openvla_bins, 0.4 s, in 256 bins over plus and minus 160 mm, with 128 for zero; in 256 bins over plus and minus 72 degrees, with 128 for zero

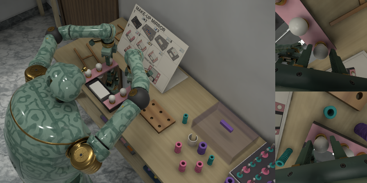R -17 -34 1756, 0 61 79, -22 77 -60, 44. L -155 -174 1860, -1 61 79, 21 -77 60, 44. Base. Camera 1438, 0 -61 -79

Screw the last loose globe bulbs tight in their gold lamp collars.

128 129 128 128 108 102 101 128 128 128 128 110 104 101 128 128 128
